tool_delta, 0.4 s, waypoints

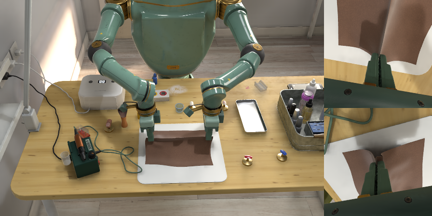R -59 940 919, 8 99 -7, 1 7 100, 2. L 156 940 920, -1 100 -4, 2 4 100, 2. Base. Camera 1753, -1 66 76, 100 2 0

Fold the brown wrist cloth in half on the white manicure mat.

R483454433521500496498 L488460430512500497498 B500500500
